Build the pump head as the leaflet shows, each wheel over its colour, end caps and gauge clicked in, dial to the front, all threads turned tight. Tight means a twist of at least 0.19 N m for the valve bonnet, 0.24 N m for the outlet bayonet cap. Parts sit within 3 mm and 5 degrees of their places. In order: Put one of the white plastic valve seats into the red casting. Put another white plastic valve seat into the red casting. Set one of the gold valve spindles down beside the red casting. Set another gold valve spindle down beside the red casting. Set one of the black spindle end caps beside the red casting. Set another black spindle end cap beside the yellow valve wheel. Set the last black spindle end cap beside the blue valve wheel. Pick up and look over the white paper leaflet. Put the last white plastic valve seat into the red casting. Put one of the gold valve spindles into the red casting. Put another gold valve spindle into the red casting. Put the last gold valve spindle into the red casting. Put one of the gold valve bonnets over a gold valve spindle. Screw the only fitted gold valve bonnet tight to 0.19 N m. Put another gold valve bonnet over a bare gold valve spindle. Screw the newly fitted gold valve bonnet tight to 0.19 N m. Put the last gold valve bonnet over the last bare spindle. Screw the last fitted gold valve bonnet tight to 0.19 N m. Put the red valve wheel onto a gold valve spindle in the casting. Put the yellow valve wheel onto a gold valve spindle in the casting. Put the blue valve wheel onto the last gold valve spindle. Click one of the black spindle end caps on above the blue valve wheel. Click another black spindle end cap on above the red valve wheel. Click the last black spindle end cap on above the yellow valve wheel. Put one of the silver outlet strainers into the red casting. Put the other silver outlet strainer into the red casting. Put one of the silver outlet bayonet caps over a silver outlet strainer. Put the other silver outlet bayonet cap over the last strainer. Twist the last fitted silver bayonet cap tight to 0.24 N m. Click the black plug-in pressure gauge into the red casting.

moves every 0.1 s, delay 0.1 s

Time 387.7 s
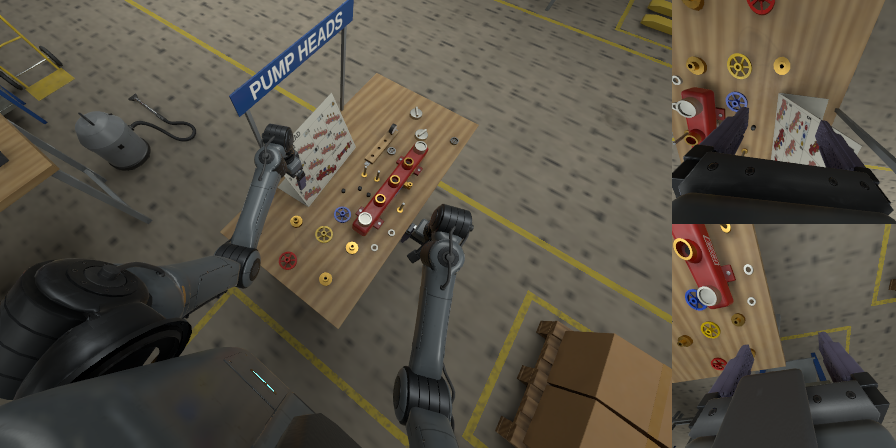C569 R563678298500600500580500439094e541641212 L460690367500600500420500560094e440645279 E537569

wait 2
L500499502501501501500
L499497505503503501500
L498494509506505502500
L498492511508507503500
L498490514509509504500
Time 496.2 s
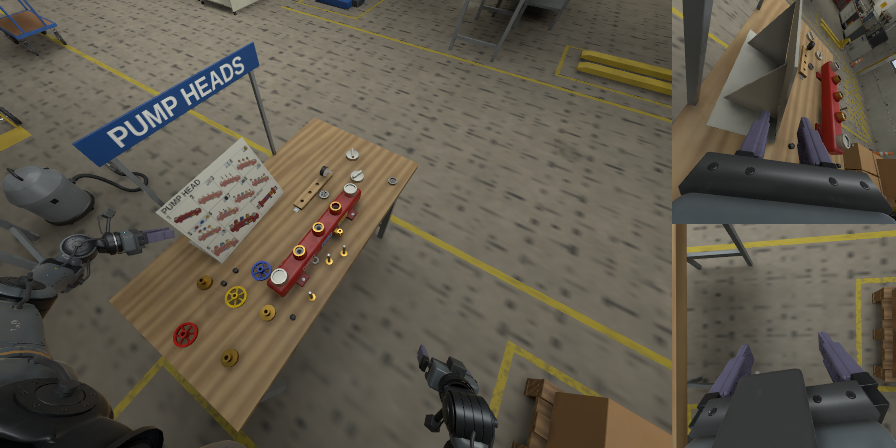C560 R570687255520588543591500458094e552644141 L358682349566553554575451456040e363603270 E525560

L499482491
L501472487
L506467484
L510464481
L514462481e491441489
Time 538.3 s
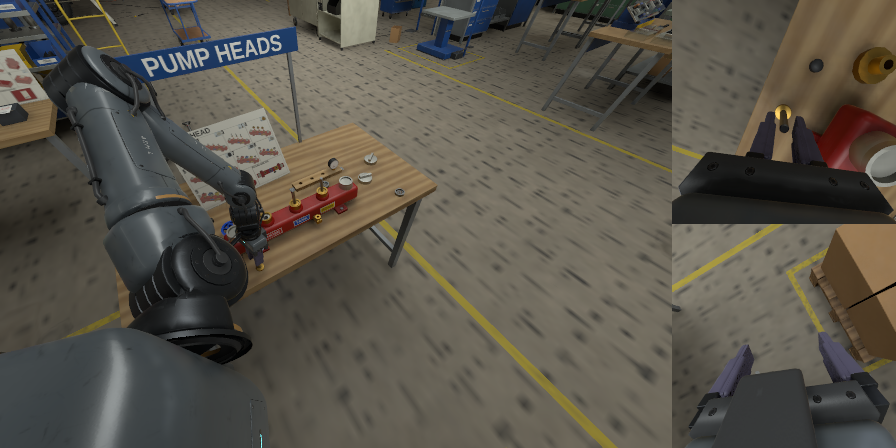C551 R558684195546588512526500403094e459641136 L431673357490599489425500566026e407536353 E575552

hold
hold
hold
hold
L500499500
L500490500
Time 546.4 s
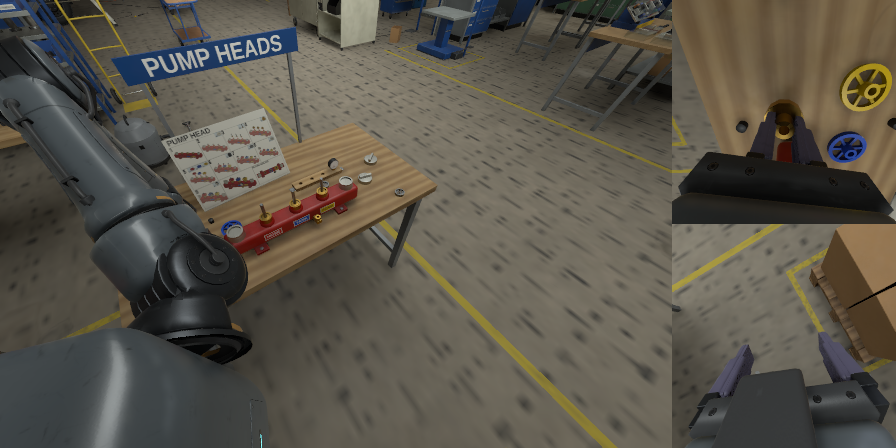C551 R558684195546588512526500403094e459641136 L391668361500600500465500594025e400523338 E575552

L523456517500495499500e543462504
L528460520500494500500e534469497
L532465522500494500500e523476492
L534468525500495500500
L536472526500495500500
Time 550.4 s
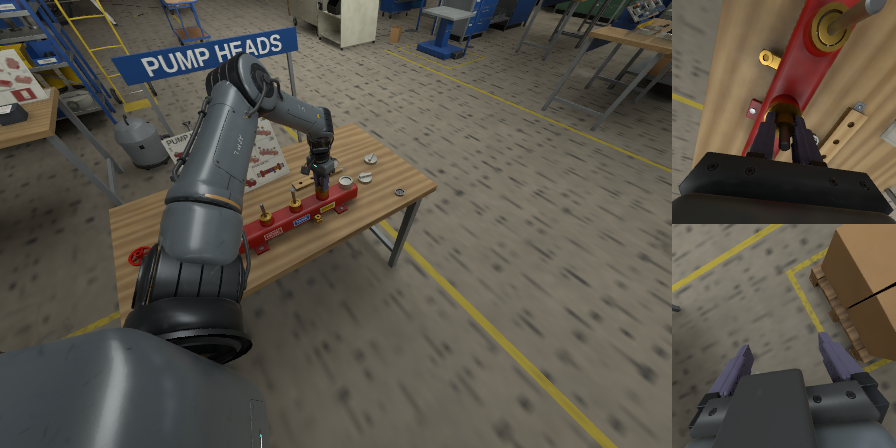C551 R559684195546588512526500403094e459641136 L485657428500600500425500566025e456543369 E575552

hold
L500500500500522500500e509494498
L500500500500544500500
L500500500500552500500
L500500500500553500500
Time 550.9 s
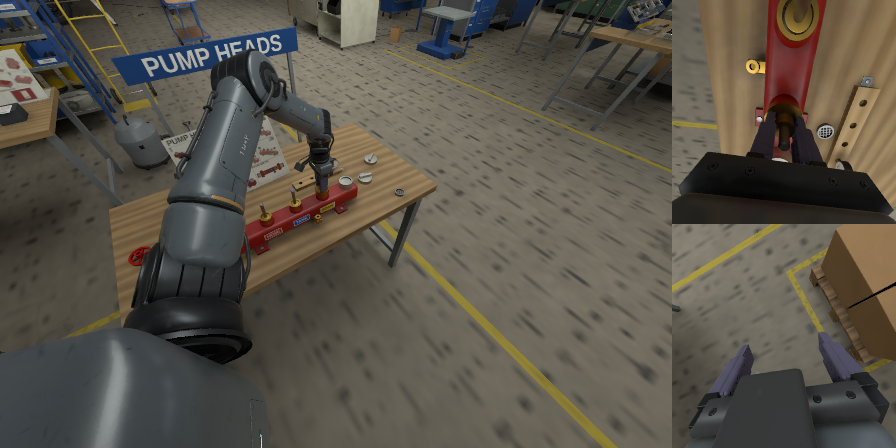C551 R559684195546588512526500403094e459641136 L485657428500600500469500595025e461540368 E575552

L500500500500552500500e519494496
L500500500500552500500
L500499500500552500500
L500499500500552500500
L500499500500553500500
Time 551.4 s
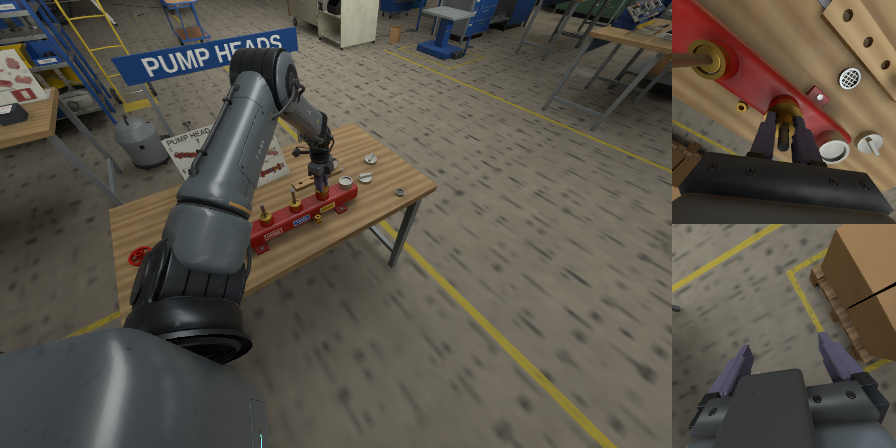C551 R558684195546588512526500403094e459641136 L485657428500600500563500578025e470538366 E575552

L500499500500553500500e520501495
L500499500500552500500
L500499500500552500500e513502497
L500499500500552500500e505501499
L500499500500552500500e501499499
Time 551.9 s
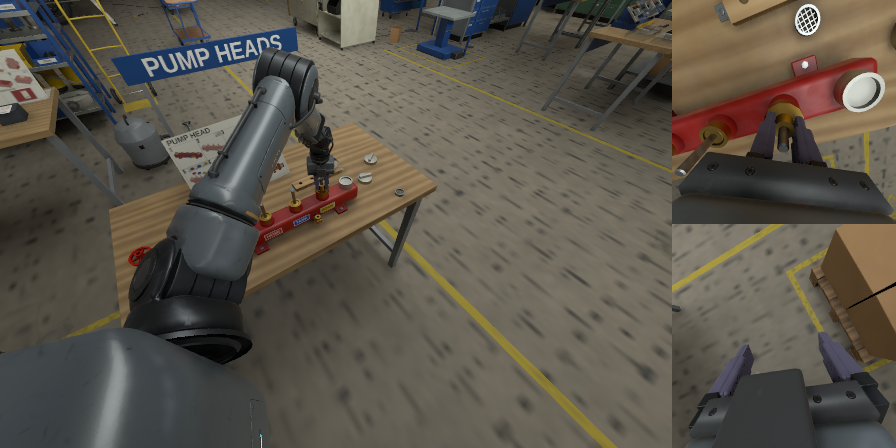C551 R559684195546588512526500403094e459641136 L485657428500600499599500489025e477539364 E575552

L500499500500553500500e499499500
L500499500500553500500e500499500
L500499500500552500500e501499499
L500499500500549500500e500499500
L500499500500531500500
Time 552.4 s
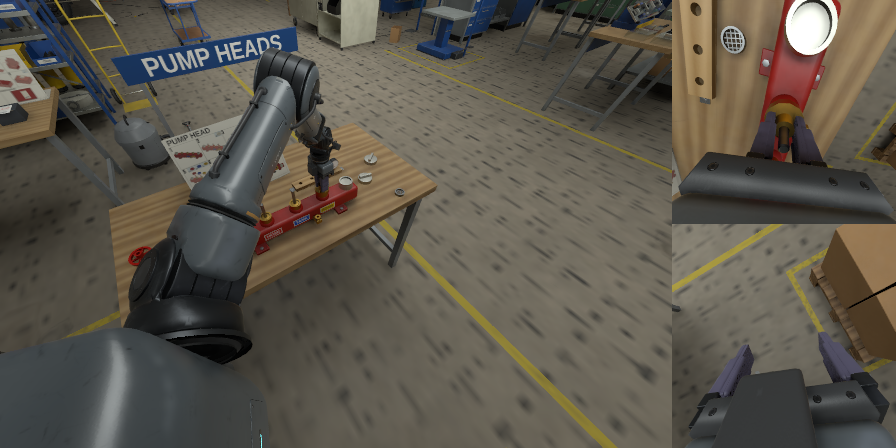C551 R559684195546588512526500403094e459641136 L485657428500600500546500411025e478539364 E575552

hold
hold
hold
L500499500500500500510
L500499500500500500508
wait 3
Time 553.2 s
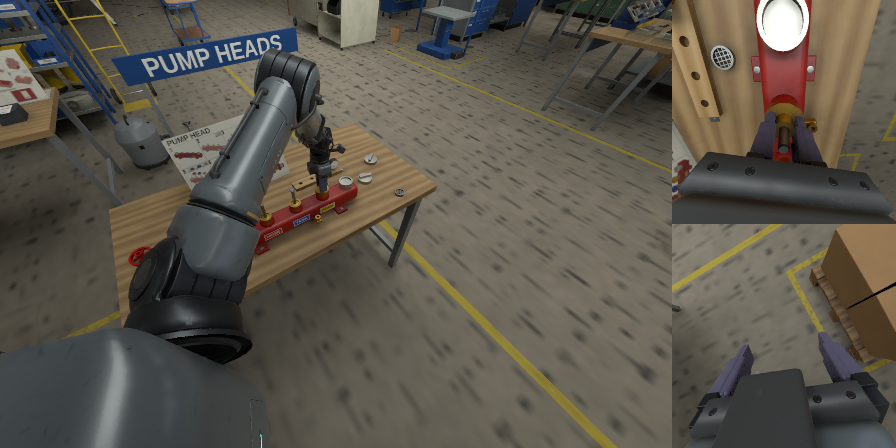C551 R558684195546588512526500403094e459641136 L485657428500600500538500407032e478540364 E575552

hold
L500500500500488500500
L500500500500467500500
L500501500500453500500
L500501500500449500500
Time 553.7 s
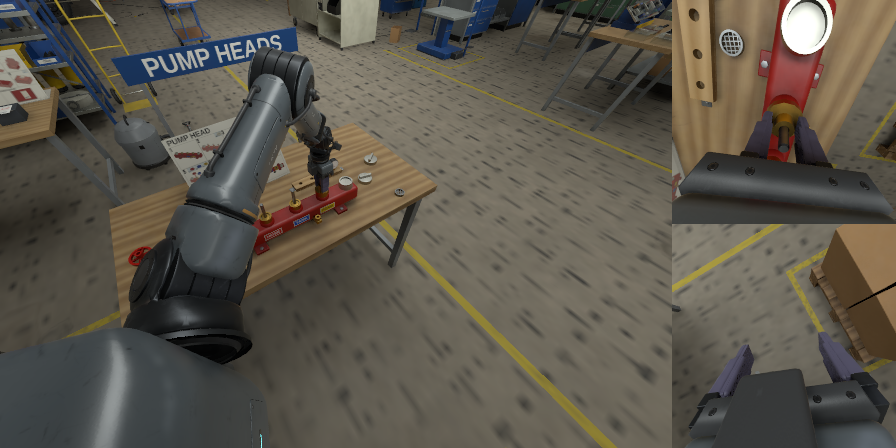C551 R558684195546588512526500403094e459641136 L485657428500600500573500431033e473539365 E575552

L500500500500449500500
L500500500500449500500
L500500500501449500500
L500500500501449500500
L500500499500449500500
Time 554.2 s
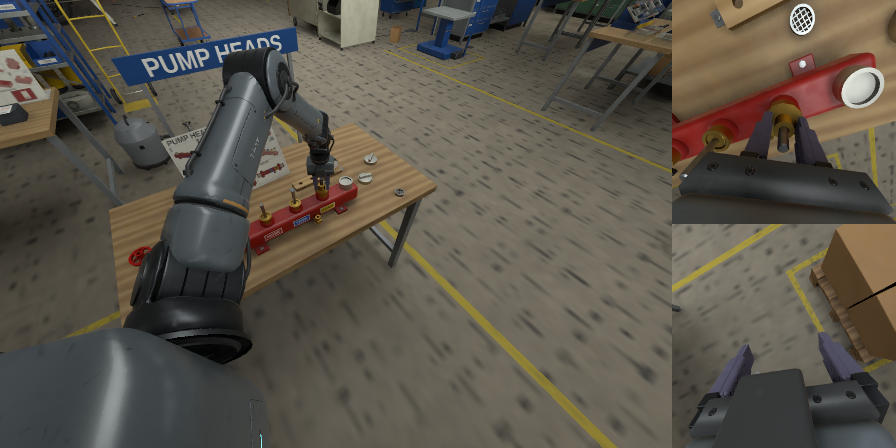C551 R558684195546588512526500403094e459641136 L485657428500600500598500522033e463539367 E575552

L500500500499449500500e488507503
L500500500500449500500
L500500500500449501500
L500500500500448500500
L499500500500448500500
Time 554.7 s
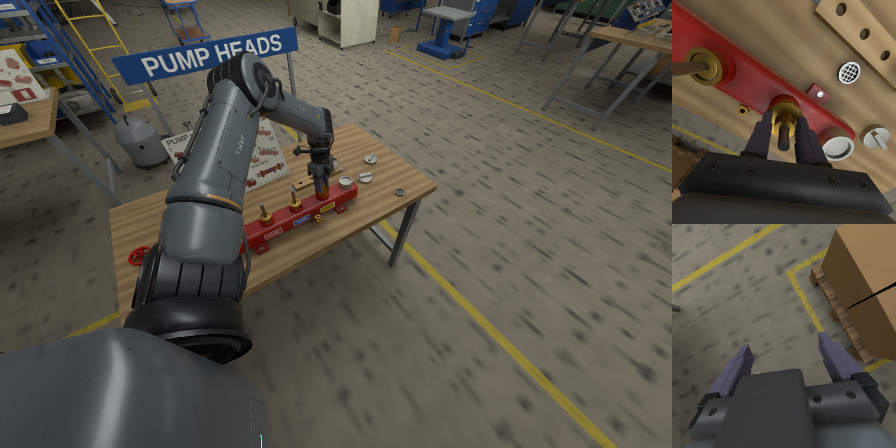C551 R559684195546588512526500403094e459641136 L485657428500600500536500593033e455544369 E575552

L500500500500449500500
L500500500500449500500
L500500500500449500500e491510502
L500500500500449500500
L500500500500449500500
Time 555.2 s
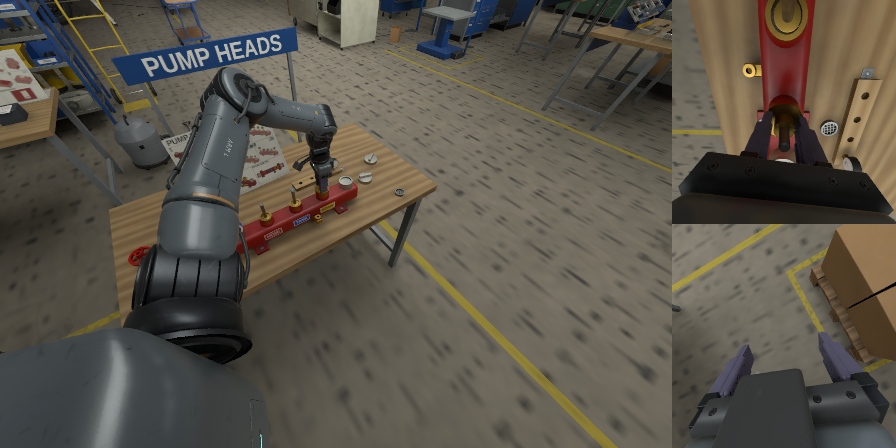C551 R558684195546588512526500403094e459641136 L485657428500600500442500582033e449551371 E575552

L500500500499449500500
L500500500499461500500
L500500500500481500500
L500500500
hold
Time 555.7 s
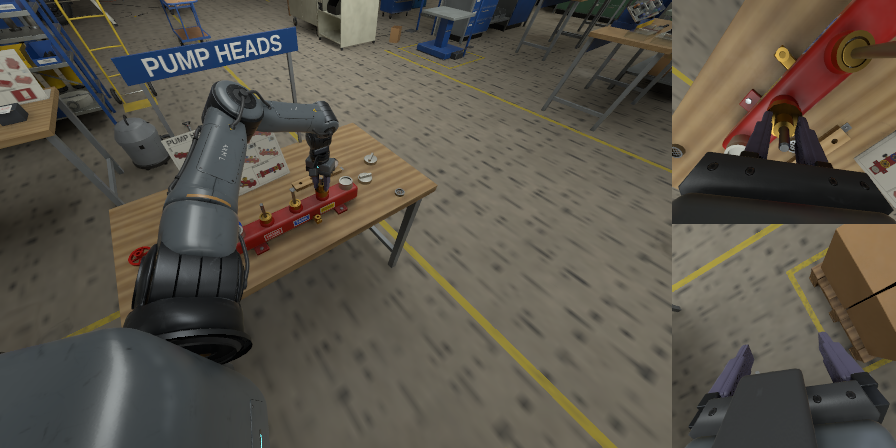C551 R558684195546588512526500403094e459641136 L485657428500600500408500538033e447555371 E575552

hold
L500500500500500500480
hold
hold
hold
L500500500
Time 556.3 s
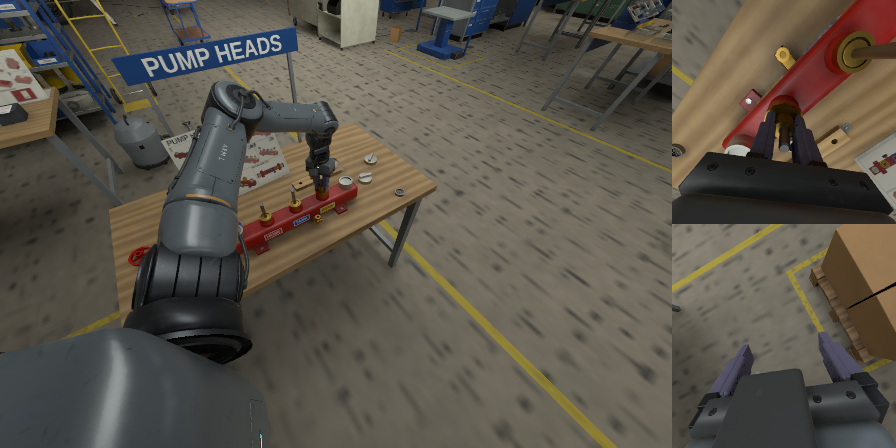C551 R559684195546588512526500403094e459641136 L485657428500600500408500538025e447555371 E575552

hold
L500500500500512500500
L500500500500534500500
L500500500500548500500
L500500500500552500500
L500500500500552500500e511483497
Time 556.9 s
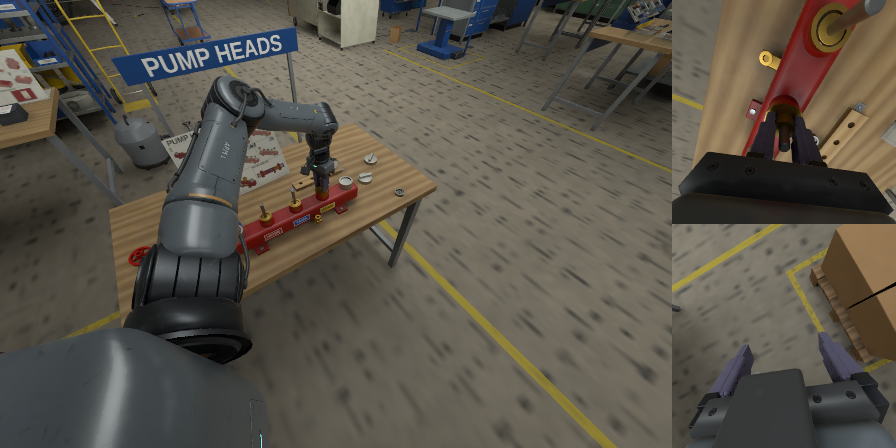C551 R558684195546588512526500403094e459641136 L485657428500600500440500580025e449551371 E575552

L500500500500552500500
L500500500500553500500
L500500500500553500500
L500500500500552500500
L500500500500552500500
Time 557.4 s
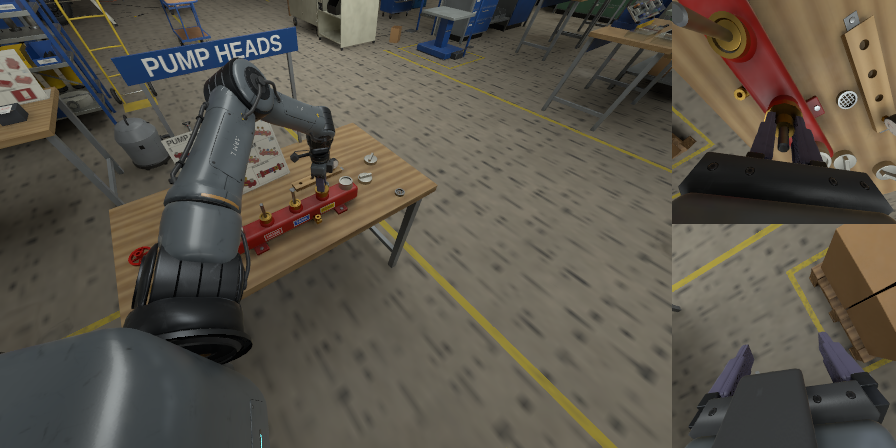C551 R558684195546588512526500403094e459641136 L485657428500600500535500594025e456544369 E575552

L500500500500552500500
L500499500500552500500
L500499499500553500500
L500499499500553500500e519492495
L500499499500552500500
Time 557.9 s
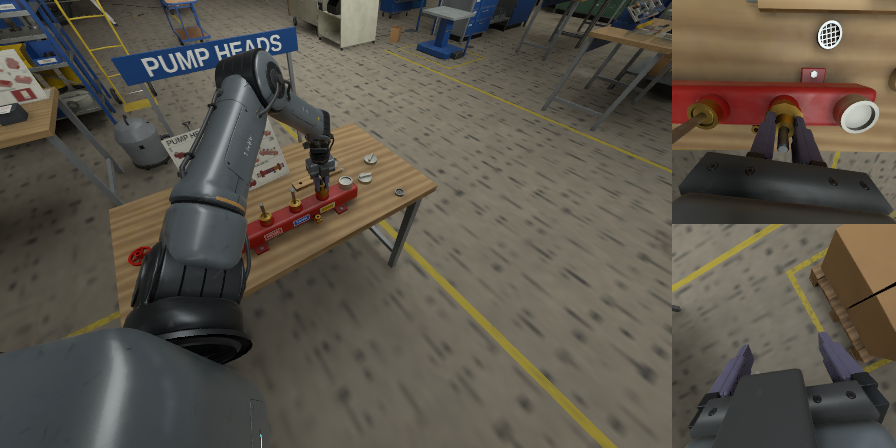C551 R559684195546588512526500403094e459641136 L485657428500600500598500521025e465539367 E575552

L500499499500552500500
L500499499500552500500
L500499499500552500500
L500499499500553500500
L500499500500552500500
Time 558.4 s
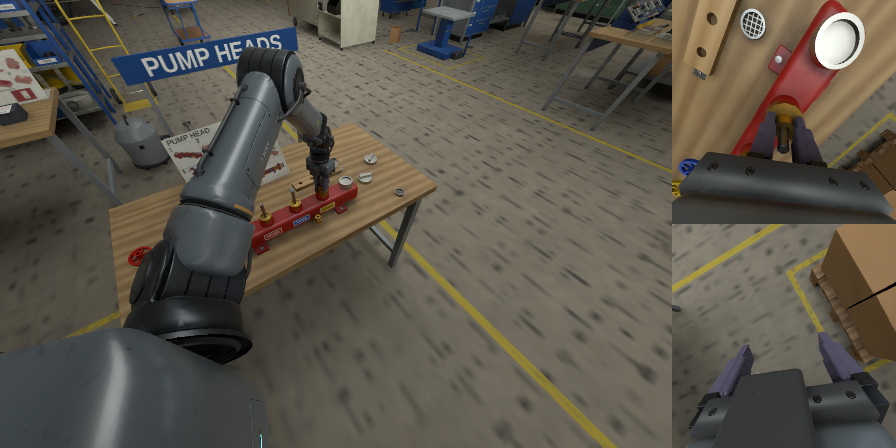C551 R559684195546588512526500403094e459641136 L485657428500600500571500429025e474538365 E575552

L500499500500552500500
L500499500500553500500e508501498
L499499500500553500500e502499499
L499499500500552500500e500499500
L500499500500552500500e499499500
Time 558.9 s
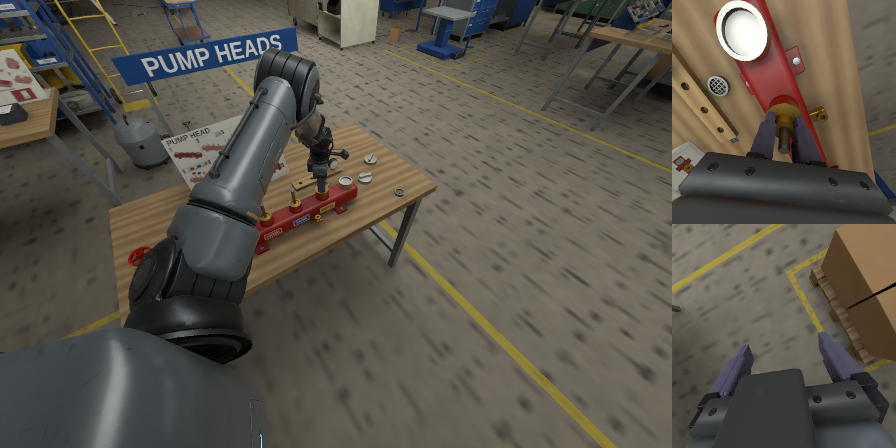C551 R559684195546588512526500403094e459641136 L485657428500600500478500402025e478540364 E575552

L500498500500552500500e500499500
L500498500500540500500
L500498500500520500500
hold
hold
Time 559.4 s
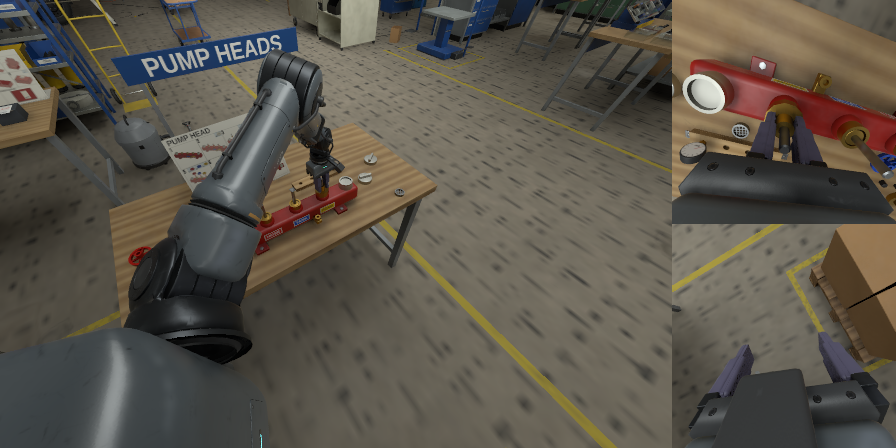C551 R558684195546588512526500403094e459641136 L485658428500600500422500437025e479540364 E575552

L500498500500499500510
L500498500500499500508
hold
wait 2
L500499501
L499500501500496500500
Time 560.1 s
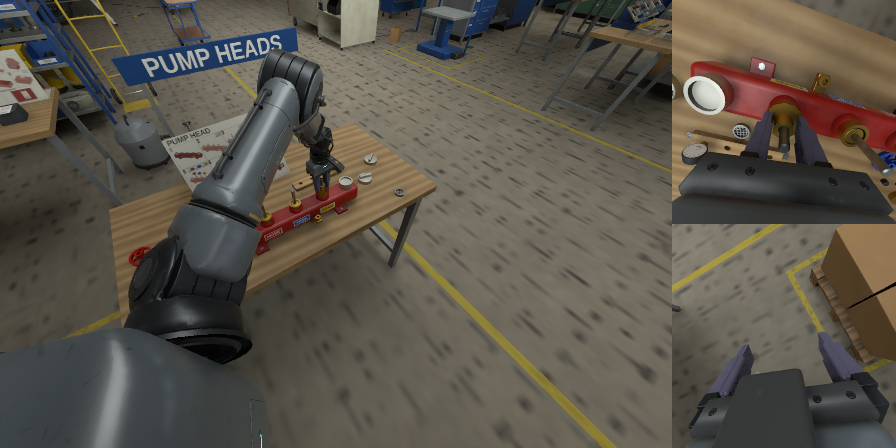C551 R558684195546588512526500403094e459641136 L485657428500600500422500437033e479540364 E575552

L499501500500478500500
L500500500500458500500
L501500500500450500500
L500500500500449500500
L500500500500449500500
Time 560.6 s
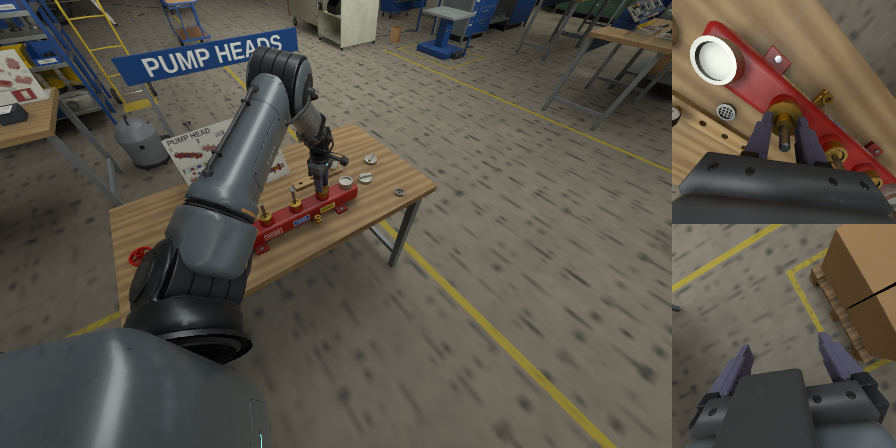C551 R558684195546588512526500403094e459641136 L485657428500600500474500404033e472538365 E575552

L500500500500449500500
L500500500500449500500
L500500500500449500500
L500500500500449500500
L500500500500448501500
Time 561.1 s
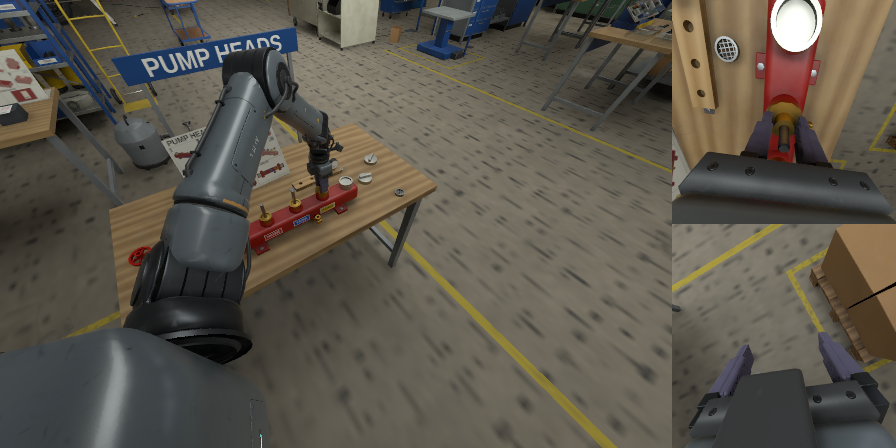C551 R558684195546588512526500403094e459641136 L485657428500600500565500424033e462540367 E575552

L500500500500449501500
L501500500500449500500
L500500500500449500500
L500500500500449500500
L500500500500449500500
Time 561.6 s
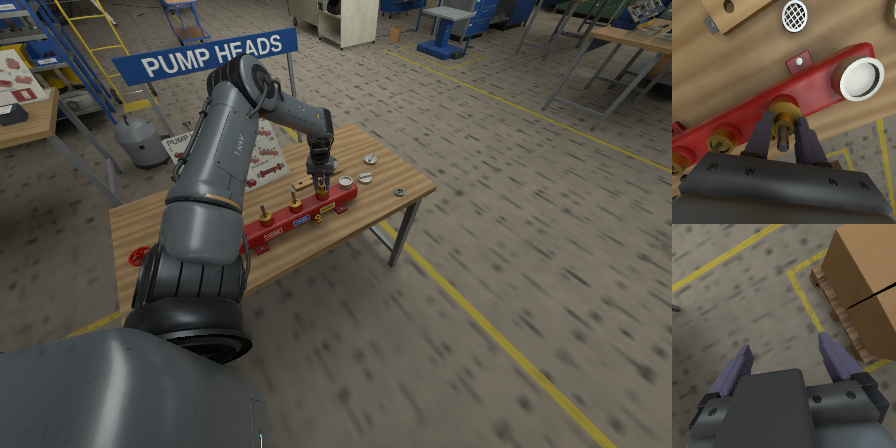C551 R558684195546588512526500403094e459641136 L485657428500600500599500512033e454545370 E575552

L500500500500449500500
L500500500500448500500
L500500500500448501500
L500500500500449501500
L500500500500449500500
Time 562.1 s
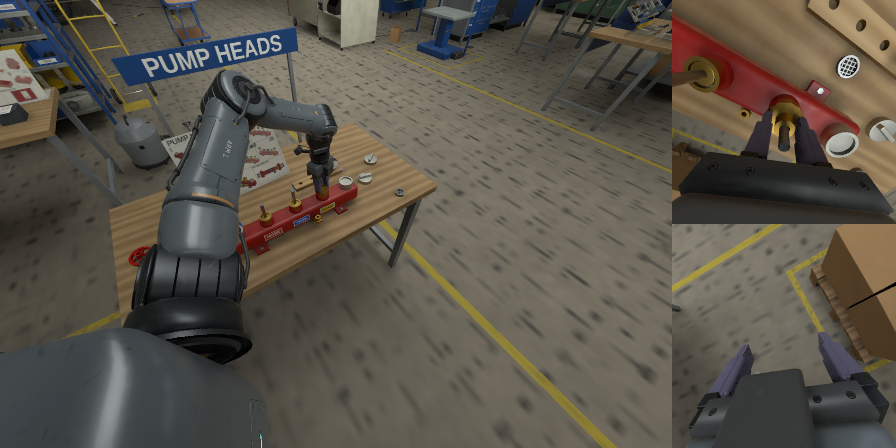C551 R558684195546588512526500403094e459641136 L485657428500600500544500590033e449553371 E575552

L499500500500449500500
L500500500500449500500
L500501500500449500500
L500500500500449500500
L500500500500449500500
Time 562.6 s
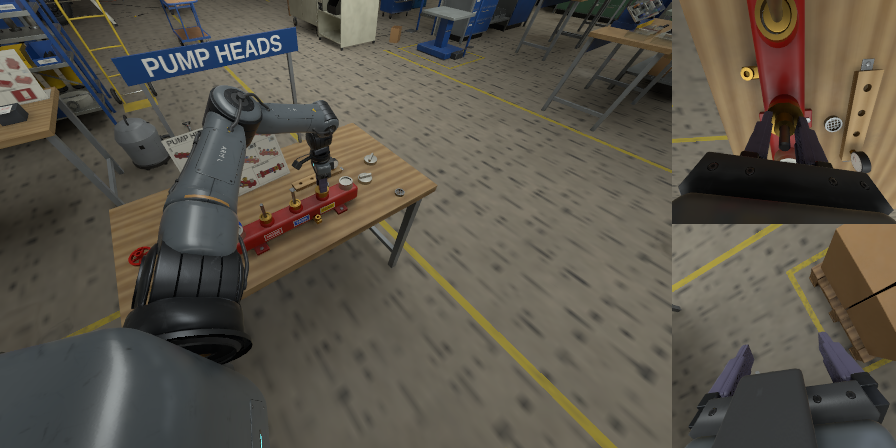C551 R559684195546588512526500403094e459641136 L485657428500600500451500587033e445559372 E575552

L500500500500448500500
L500501500500448500500
L500500500500452500500
L500499500500471500500
L500500500500490500500
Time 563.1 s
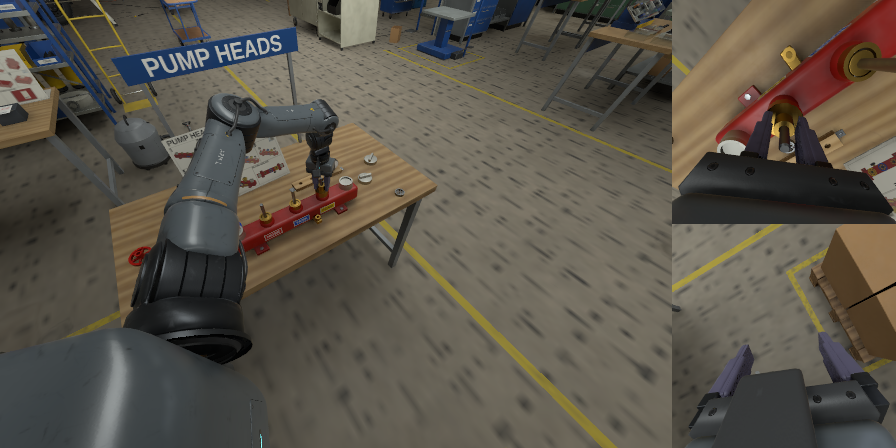C551 R559684195546588512526500403094e459641136 L485657428500600500401500513033e445561372 E575552

hold
hold
L501500500500500500480
hold
hold
